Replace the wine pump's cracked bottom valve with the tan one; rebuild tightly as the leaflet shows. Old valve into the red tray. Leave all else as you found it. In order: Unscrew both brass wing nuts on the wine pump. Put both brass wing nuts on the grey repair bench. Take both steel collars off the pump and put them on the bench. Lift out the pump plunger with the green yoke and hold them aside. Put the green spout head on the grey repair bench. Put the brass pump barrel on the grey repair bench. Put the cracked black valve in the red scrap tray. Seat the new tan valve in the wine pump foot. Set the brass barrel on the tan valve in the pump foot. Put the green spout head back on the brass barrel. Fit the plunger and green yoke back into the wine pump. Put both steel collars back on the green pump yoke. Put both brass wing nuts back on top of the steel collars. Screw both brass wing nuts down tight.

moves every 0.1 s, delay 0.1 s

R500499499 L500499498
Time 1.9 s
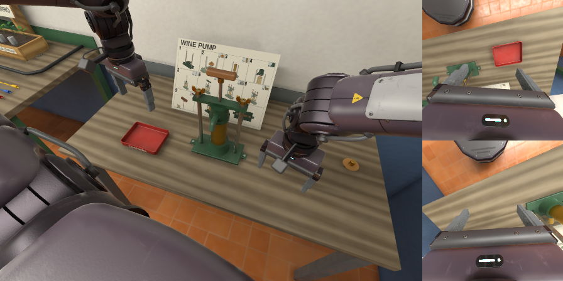C550 R545619314500600500420500560110e565504252 L445597364500600500420500559110e408508301 E536550

R500497499 L500497498
R500492498e499494502 L500492498e502493502
R501485498e500487502 L500485499e501485503
R501479498e499482502 L500478498e501480503
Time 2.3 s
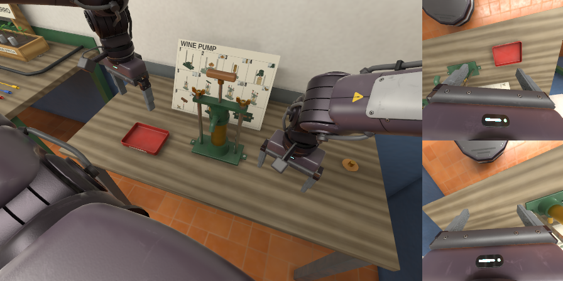C550 R545619314500600500420500560110e565505252 L445596363500600500420500559110e408508300 E536550

R500475498e499479500 L500474498e502478502
R500474499e499479500 L500473498e503478501
R500477499e499481501 L500477498e502480502
R500480499e499482502 L500480499e502481503
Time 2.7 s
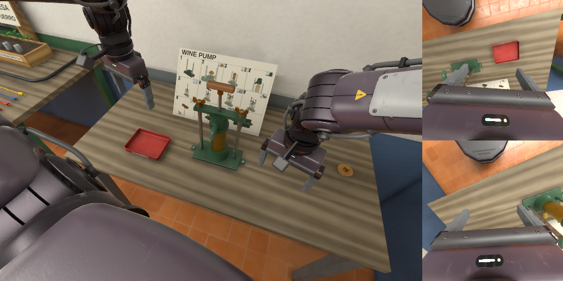C550 R545618314500600500420500560110e565503251 L445595364500600500420500559110e408507300 E536550

R500480499e499482502 L500480499e502481503
R500480499e499482502 L500480499e501481503
R500479498e499481502 L500479498e501480502
R500479498e499481502 L500479498e502480502
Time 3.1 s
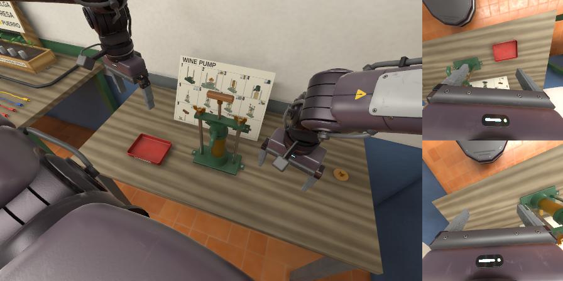C550 R545617314500600500420500560110e565504251 L445595364500600500420500559110e408508300 E536550

R500480498e499482502 L500479498e502480502
R500481499e499483502 L500480498e501481503
R500483499e499484503 L500482498e501482504
R501488498e499487505 L501488498e500485505
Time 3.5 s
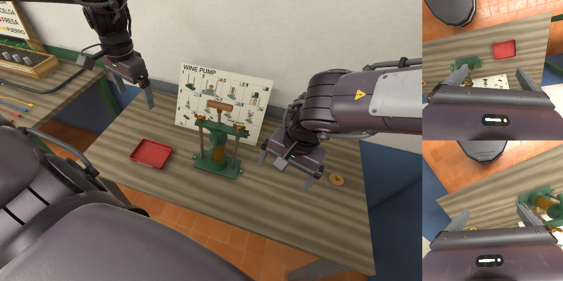C550 R544618314500600500420500560110e565504251 L445595364500600500420500559110e408508300 E536550

L500495498
hold
R500499499
hold
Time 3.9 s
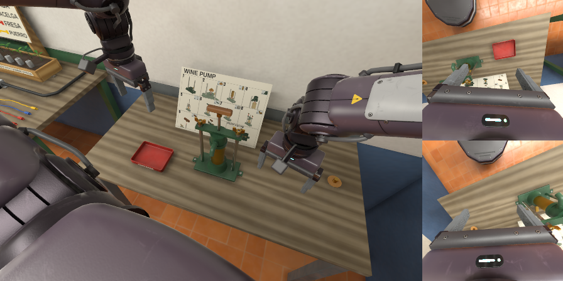C550 R545620314500600500420500560110e565504252 L445597363500600500420500559110e407508301 E536550

hold
L501498498
hold
L500499498500500499500
L499500497
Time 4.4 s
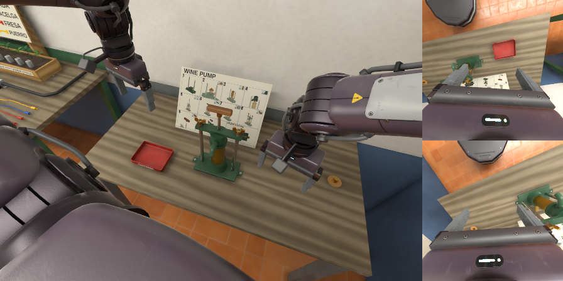C550 R545619314500600500420500560110e565504252 L446597364500600500420500559110e407508301 E536550

L499501496500500498500
L500501495500500497500
L501502494500500496500
L502503493500501495500e489512498
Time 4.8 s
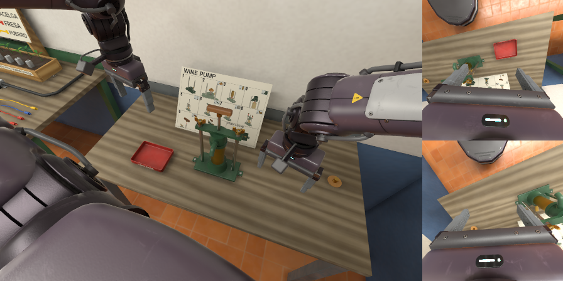C550 R545619314500600500420500560110e565504252 L445597363503600500420502559110e405509299 E536550

L503504492500501494500e488515499
L504505492499501494500e489515499
L506506492499502493500e489516499
L510507491500503492500e489518499
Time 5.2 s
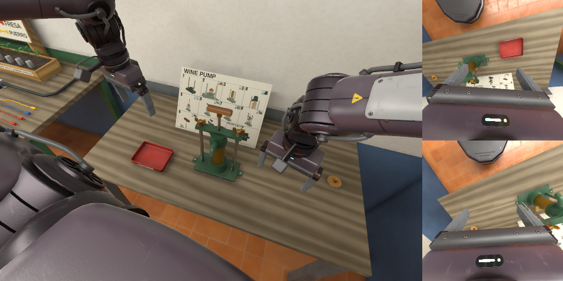C550 R545619314500600500420500560110e565504252 L447600360512599499421510560110e400515298 E536550

L513507490500504492500e489520500
L516507489499505491500e490523502
L520507489499506491500e490525503
L524506489500507491500e491526504
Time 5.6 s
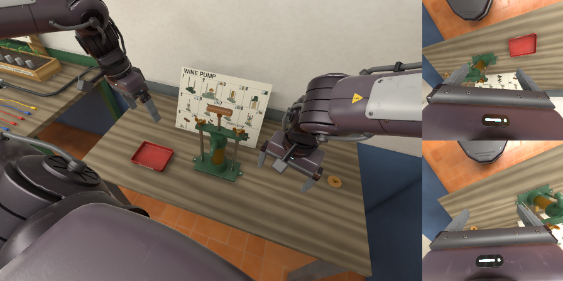C550 R545619314500600500420500560110e565504252 L452603357524597496427521565110e395523296 E536550

L527505488500508490500e493526505
L531504487500509490500e496526508
L534502486501510490500e499526510
L537499485502512490500e501527512
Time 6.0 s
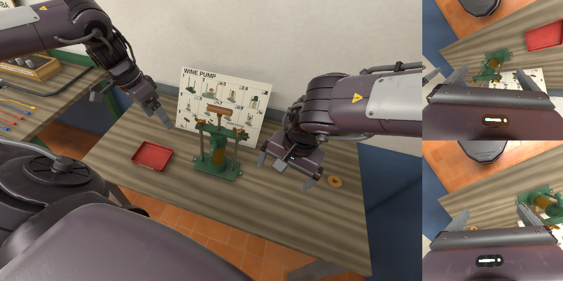C550 R545619314500600500420500560110e565504252 L462606353536593493437530572110e392534298 E536550

L539497485502513490500e502526514
L539495484503514491500e506523516
L540492483504515492500e509521519
L540490482504515493500e513515520
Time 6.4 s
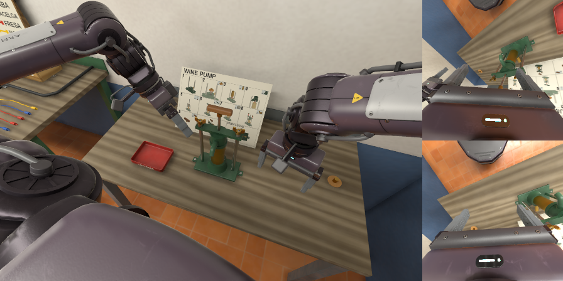C550 R545619314500600500420500560110e565504252 L481605346549586487460536584110e392545303 E536550

L539489481505516493500e513511521
L536488480506516494500
L533486479507517495500
L531486479508517496500e517504520
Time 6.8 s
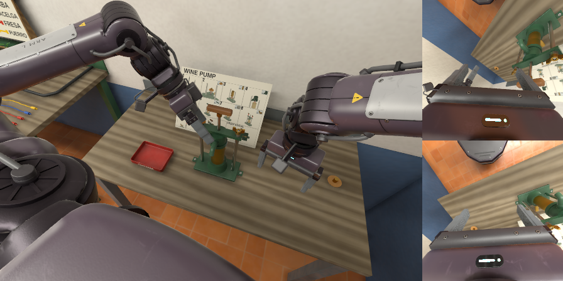C550 R545619314500600500420500560110e565504252 L498601338553582481485532594110e398550311 E536550

Re499500502 L528486479509516497500e517496518
L524486480509516498500e516492517
L522486480510517499500e518488517
L518487482511515500500e518486514
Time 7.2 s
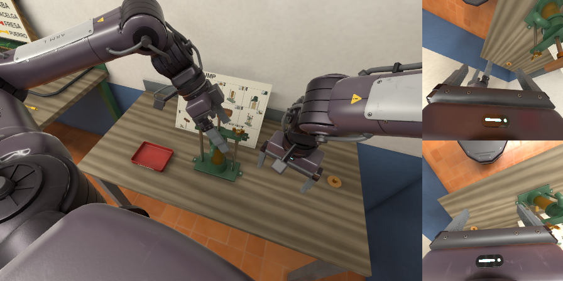C550 R545620314500600500420500560110e565504252 L510596330552583478511520597110e405550319 E536550

L514489484511514501500e516484512
L511491486510513501500e515482509
L509491488510512501500e514482507
L506492490510511502500e513483506
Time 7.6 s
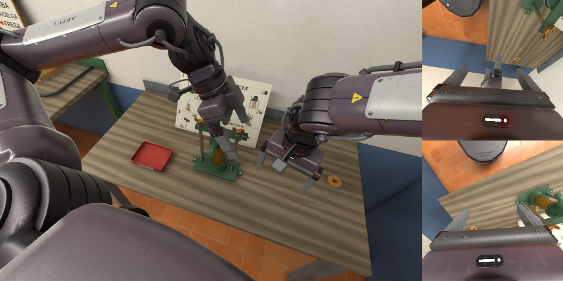C550 R544619314500600500420500560110e565504252 L516591323546587480532504595110e412542324 E536550

L503494492510509503500e512482504
L502494493510508503500e510481502
L501495494509507503500e509482501
L500496496508506503500e508484500
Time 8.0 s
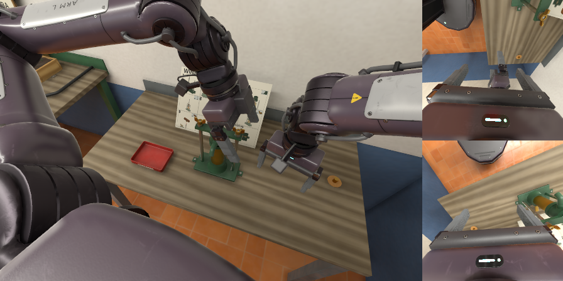C550 R544619314500600500420500560110e565504252 L518588320540591488546492588110e417534326 E536550

L499496498507506503500e506485499
L498496498506505503500e505487499
L498496499506504502500e504488498
L499497499505503502500e504489498
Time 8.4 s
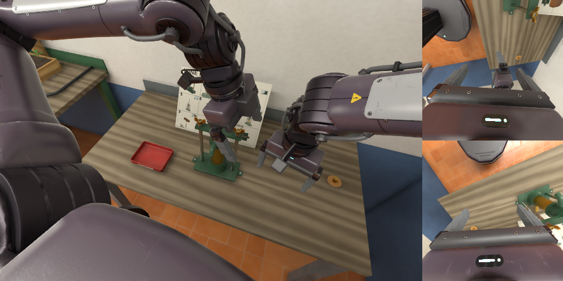C550 R544619314500600500420500560110e565504252 L518587320535593494554484583110e419528325 E536550

L499498499504502502500
L499498499503501501500
L500498499502501500500
hold
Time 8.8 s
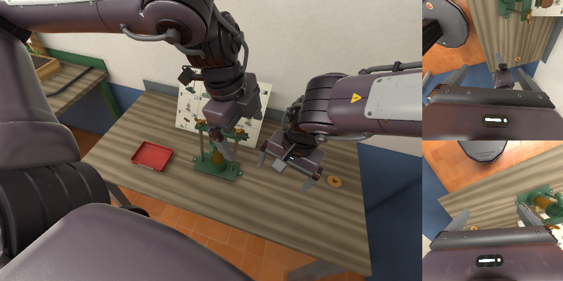C550 R544619314500600500420500560110e565504252 L517586320533594499557481580110e420524325 E536550

hold
hold
hold
L500499496
hold
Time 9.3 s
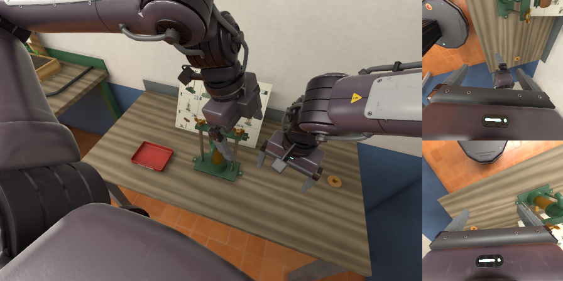C550 R544619314500600500420500560110e565504252 L517586320533594500558480579110e420524325 E536550

hold
R500499498500501500460 L500499498500500500460
R502496496500505500460 L500499498500500500460
R504493493500511500460 L500499498500500500460
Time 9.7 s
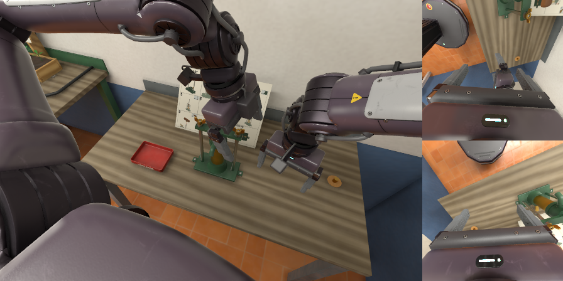C550 R544619314500600500421500561110e565504252 L517586320533594500558480579110e420524325 E536550

R507488488501520500500
R510483484500528500500 L501499498
R511480483500533500460 L501499498500500501460
R511480483500534500472 L500499498500500501470
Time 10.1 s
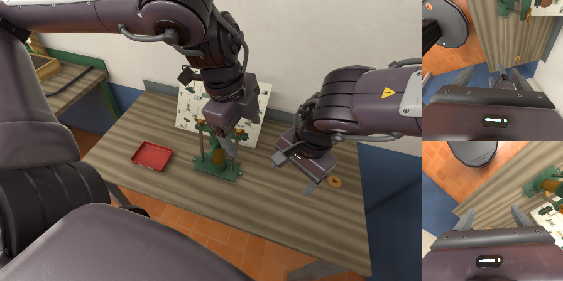C550 R548613309500600500446500584077e570501248 L517586320533594499558480579078e420524325 E536550

R511481483500533500500
R511482483500533500500
R511483482500534500500
R512485482500534500500
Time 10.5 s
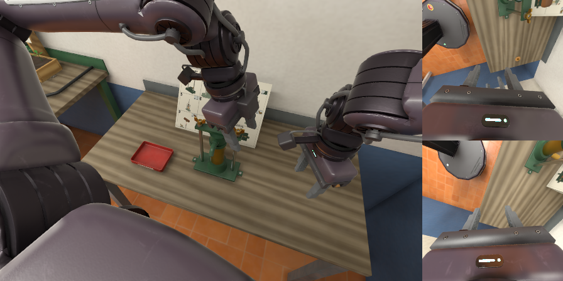C550 R553605302500600500495500600056e579498239 L517586320532595499558481579056e420524325 E536550

R512487483500533501500
R510490484500533501500 L502500498
R509492485499534500500 L506503495499501501500
R509493486499534500500 L512506490498502502500e516490504
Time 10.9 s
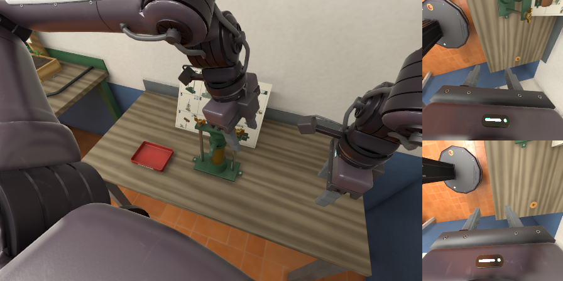C550 R557600295499600501546500589056e587498231 L517586320532595499558481579056e421524325 E536550

R510495486500534500500e511502489 L522511483496504504500e532484508
R510496485500533500500 L531514477494505506500e546484512
R511497485500533500500 L535517475493505506500e553488511
R510497486500534500500 L534517476493506506500
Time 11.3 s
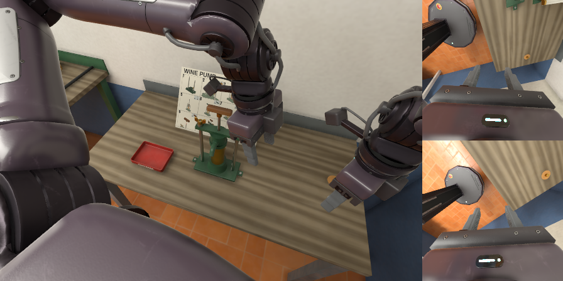C550 R562598290500600500584500554056e593499226 L528592312525596490564491576056e434518328 E536550

R509497486500534500500 L525512481495505504500
R508497485500533500500 L515507487497503502500
R508497485499533500500 L505502493
R507497486499534501500e509505489
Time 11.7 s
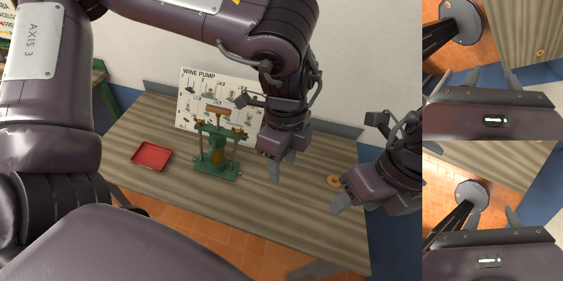C550 R565597284500600501600500506056e598502220 L537597305518597482569500572056e450516331 E536550

R507497486498534502500
R508497485496533504500
R508497485495533505500
R508497486495533505500
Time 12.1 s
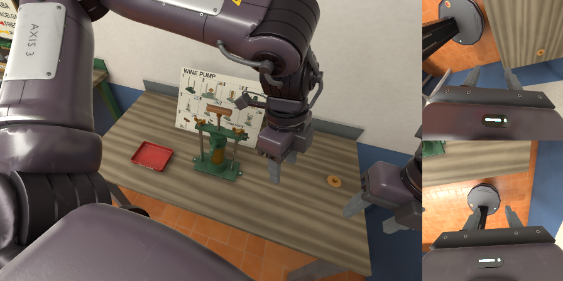C550 R570596278494600498589504455056e603506214 L538597305519597482569500572056e452516331 E536550

R508497486496532505500 L500500499
R507497486496532505500e510510482
R506498487496533505500e509510482
R505498488495533505500e509512483
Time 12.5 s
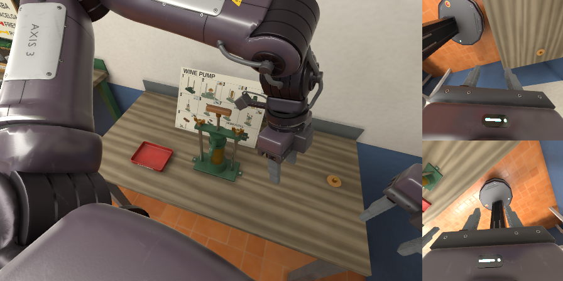C550 R573595272485599497556506417056e608511206 L538597305519597482569500573056e451517331 E536550

R504499489495533505500e509514483
R504499491496533505500e508515483
R504500493497533504500e507514482
R504501495498533503500 L499499499
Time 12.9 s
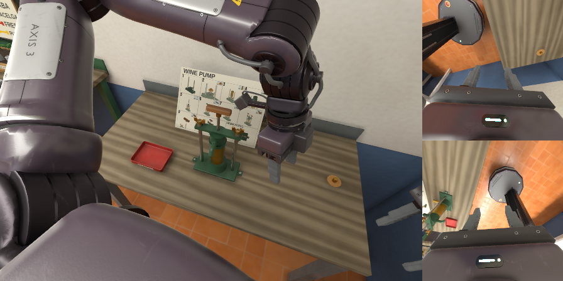C550 R575594268476597500507502400056e612517196 L538597305519597482569500573056e451517331 E536550

R502502496499533502500
R502502497499533501500
R502503499499533500500
R501504500500531500500e500507491
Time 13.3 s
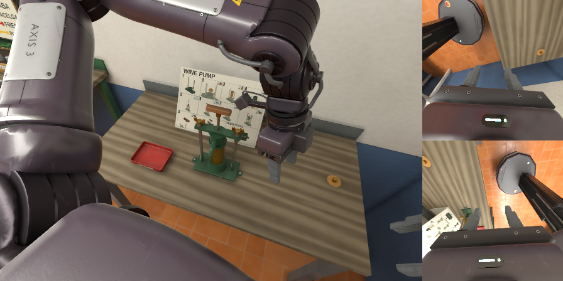C550 R577596267476596511457500410056e615524188 L538597305519597482569500573056e451517331 E536550

R500503501500523500500
R499501501500515500500
R498500500500507500500
hold
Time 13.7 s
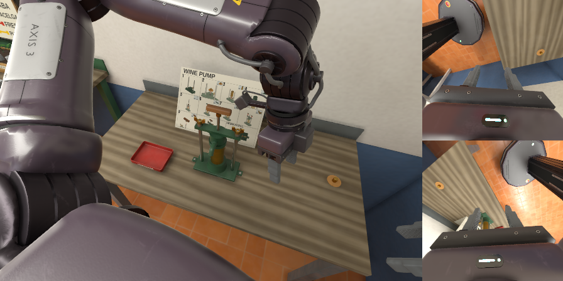C550 R577597267481596518431500427056e615526184 L538597305519597482569500573056e451517331 E536550

hold
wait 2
R498499499 L497500500
hold
R498499499 L498499500
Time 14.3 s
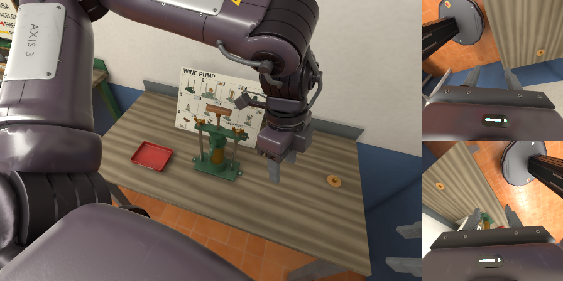C550 R577597267481596518431500427056e615526184 L537597305519597482569500572056e451517331 E536550

L499499500
hold
B500501501
B504506508
B511517521
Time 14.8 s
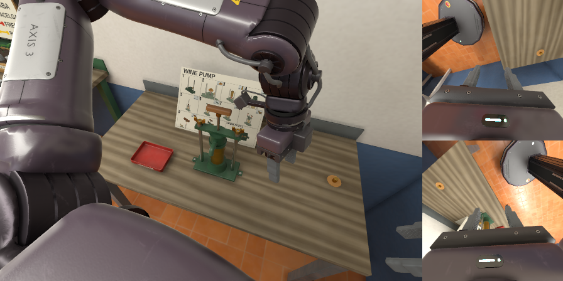C550 R577597267481596518431500427056e615526184 L537597306519597482569500573056e451517331 E536550

B517529536
R496500507499500499500 B522539548
B527546557
B529551563
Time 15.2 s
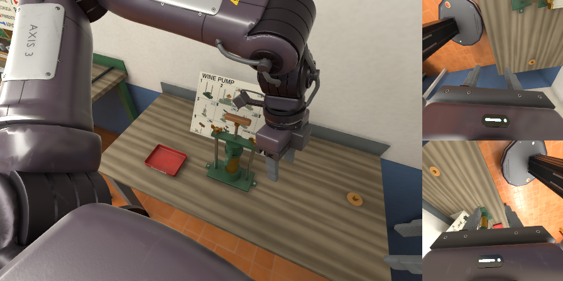C550 R576597269481596518431500427056e614526188 L536597307518597483569500573056e449517333 E536550

B529552564
B527549561
B524544554
B520536544
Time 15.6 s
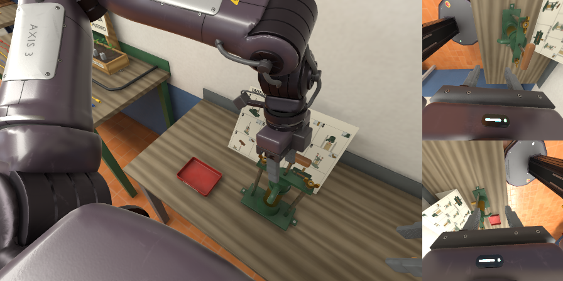C550 R577597267481597518431500427056e615526182 L537597305519597482569500573056e451516330 E536550

R500499496 B515525531
B508513517
hold
hold
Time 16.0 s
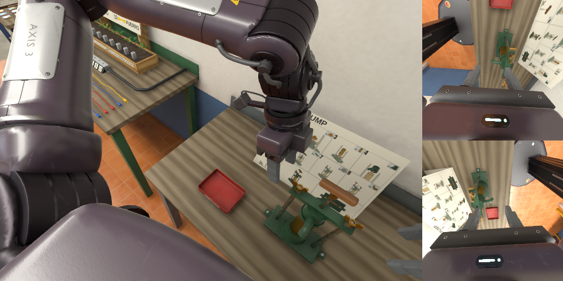C551 R578596266482597517431500427056e616526181 L538597304519596482569500573056e452516329 E536550

hold
hold
hold
hold
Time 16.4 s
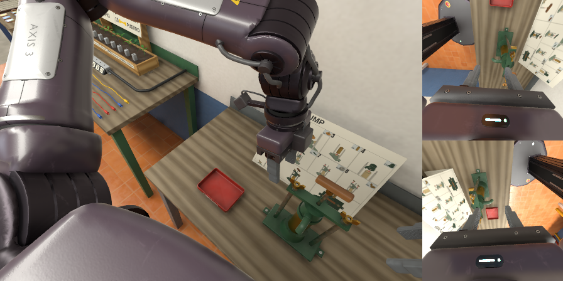C550 R577597267481596518431500427056e614526185 L537596306518597483569500572056e450517333 E536550

hold
hold
hold
R499505502 L503505498
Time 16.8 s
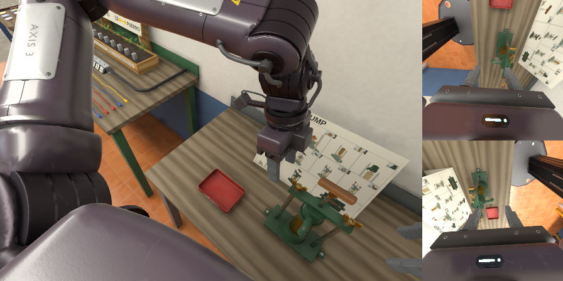C550 R577597267481597518431500427056e615526184 L537597305519597482569500573056e451517331 E536550

R498512507 L506512498
R497522513 L512522497
R496531518 L518531496
R495537516 L517536494
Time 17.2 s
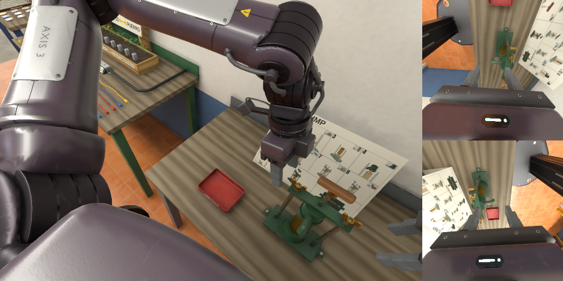C550 R577602271481597518431500427056e616527189 L541602305518597482569500573056e456519333 E536550

R494536512e503506524 L513535493e524514504
R494526506 L507526494e517510502
R495514502 L502515496
R496506500 L499507497
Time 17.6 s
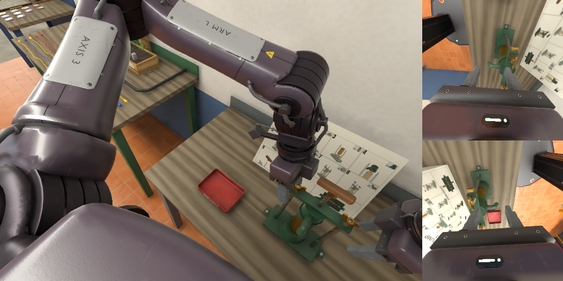C550 R575617276481597518431500427056e617529198 L547617302518597482569500572056e465524334 E536550

R498502500 L499502499
L499500500
hold
hold
